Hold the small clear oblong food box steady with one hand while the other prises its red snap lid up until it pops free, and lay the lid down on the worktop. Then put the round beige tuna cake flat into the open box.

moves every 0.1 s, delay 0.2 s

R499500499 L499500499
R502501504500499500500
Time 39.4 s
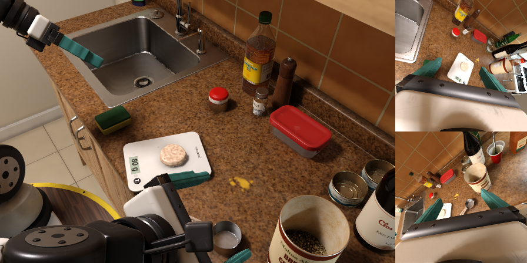C546 R509612314553562558545537419110e386560265 L440620423574567506544459420110e373545338

R506504511499498499497
R512508521498496499500
R518511530498493498494
R522514537498492497500 L500499500
R523515541497492497500
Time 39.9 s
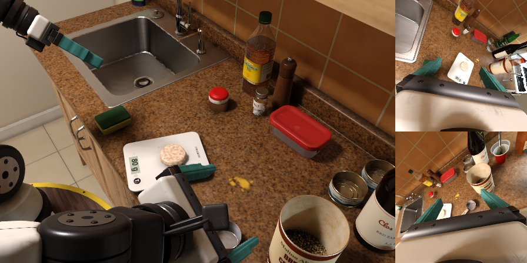C546 R514615321551562559550535420104e392557264 L440620423574567506544458421110e373546338

R524515542497491497500
R524515542498491497495
R524516542498492497500
R524515542498492496500
R525515542498493496500
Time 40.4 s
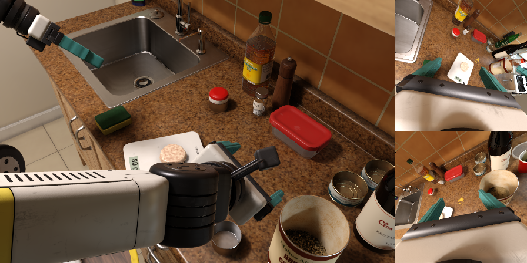C546 R527624344543564564564528428099e422547265 L440620423574567506544459420110e373545338

R525515541498495496496
R525515541498496496500
R525514542498497496497
R526514541498498496500
R526514541498500496500
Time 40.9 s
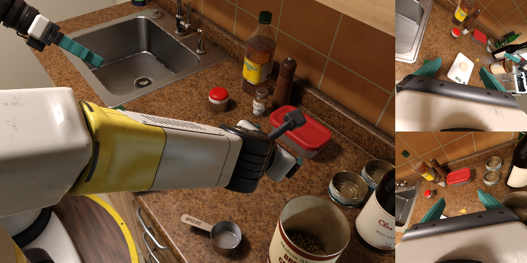C546 R542633368540565565573521435092e449544281 L440620423574567506544459421110e373546338

R526514541498501496500
R526514541498502496495e528511542
R527514541498503496500e525513542
R527513541498504496500e524516540
R528513540498505496500e523518540
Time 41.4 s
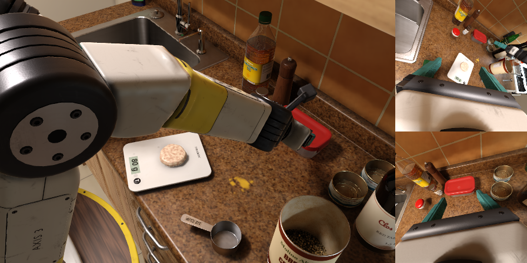C546 R557643392544565562574513434087e467548303 L440620423574567506544459421110e373546338

R528513540498506496495e518521544
R528513541498506496500e509524554
R528513540498506496500
R524510537498506496500
R520508531499505497500
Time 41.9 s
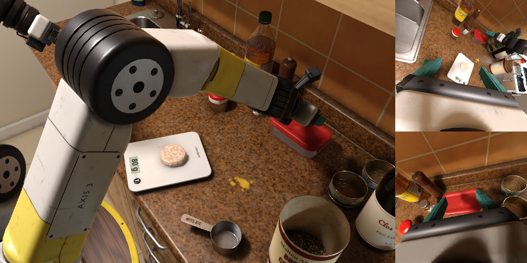C546 R574653416554565553567504426082e476562336 L440620423574567506544459421110e373546337

R516505523499504498500
R512503515499503498497
R505501509500501498497
R502499501501501499497
R501498498501500499497
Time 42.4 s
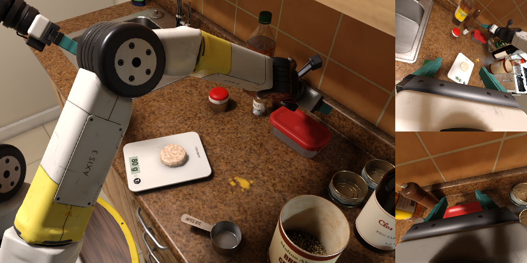C546 R581657428559565548562500422082e472573356 L440620424574567506544458421110e373546337

hold
R499499499500500500500
hold
hold
hold
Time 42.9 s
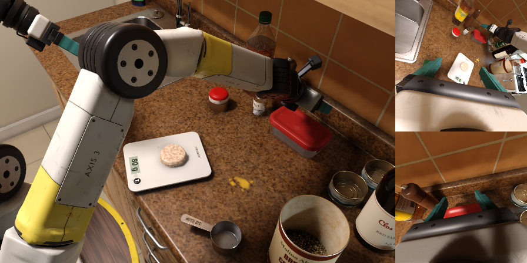C546 R582657428560564548562500422079e472574356 L440620424574567506544458421110e373546337

hold
hold
R499499498
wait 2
R500500499
R502506500
R504513501
R506519503500501500500
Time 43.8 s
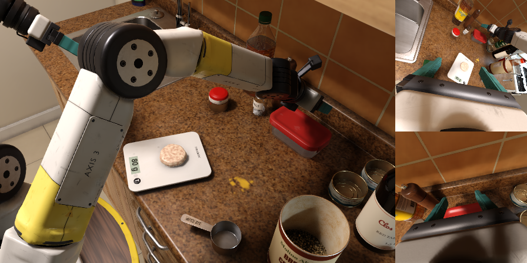C546 R582657428560564548562500422079e472574355 L440620424574567506544458421110e373546337

R506521504
R505518502
R502514500
R499510499500499500500
R497508497500497500500
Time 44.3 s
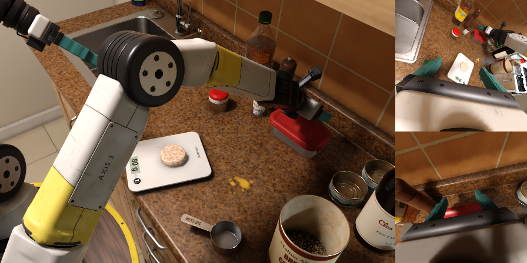C546 R585667430560564547562500421079e479579356 L440620424574567506544458421110e373546337

R494505496500492500500
R491503493500489501500
R488502492500486500500
R486501493500484500500
R488501492500485500500
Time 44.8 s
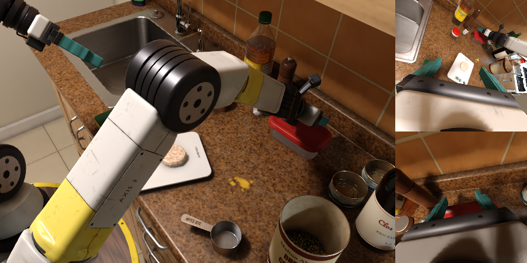C546 R583670429555564553569500428079e493577341 L440620423574567506544458420110e373546338

R488501494500487500500
R491501495499490500500
R493501496499493500500
hold
hold
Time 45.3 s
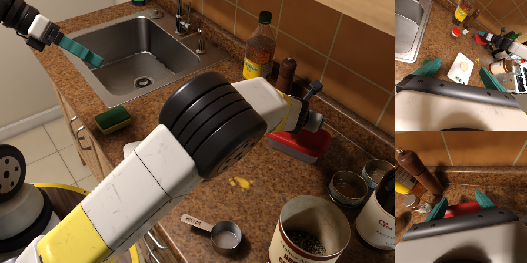C546 R577669426541564565584500446079e504577324 L440620423574567506544458420110e373546338

hold
R499493499 L506503499501502500500
R499483499 L515507499502504500500
R500473501501501500500 L525511501504506499500
R504469503502503499504 L534515501506509498497
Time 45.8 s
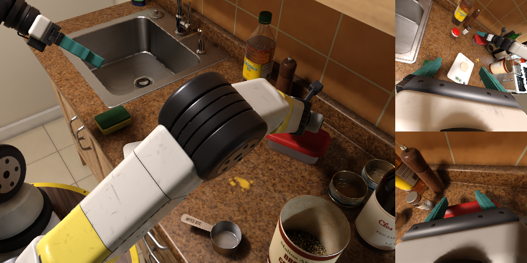C546 R577669426539564566586500449079e503576324 L441620423574567505543459420110e373545338

R513472508504508497500 L540518501506510498500
R521476513506512496506 L543519501506511498496
R524480512507515497500 L545519501507512497500
R523480509508517497503 L545519501507511497500
R519483506507517497500e495505517 L544519501506511496500
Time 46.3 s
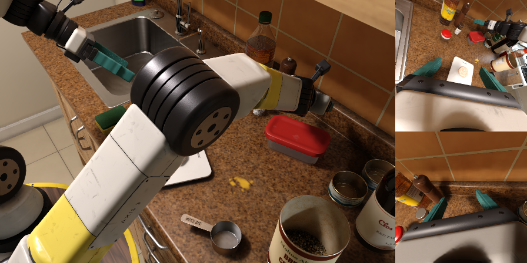C546 R582654430548559565580500440085e496571329 L461629424576565499528466410110e375543355

R515487502505517498500e484503528 L544519500506512496497
R507491499502517500500e477502532 L543518501506512496500
R501496493500517502505e483502522 L543518501506511495500
R496501490498517503500e494503511 L544518501506511495500
R493505487497518505500e499505508 L545518500506512495497
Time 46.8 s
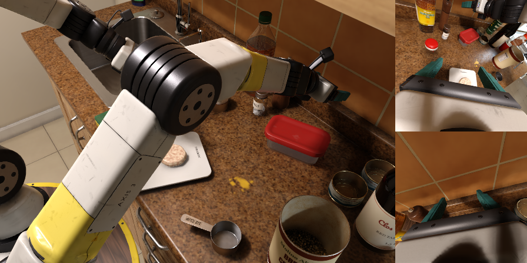C546 R592647433569551551556506418088e490573340 L486640425578561488504476403103e388545379

R490506487497518506500 L544519501505512494500
R489506487497517506505 L544519501505512494500
R488507487497517507500 L545518500505512494500
R487509486497517508500 L545518500504512494497
R486508486498516508500 L544519501504512494500
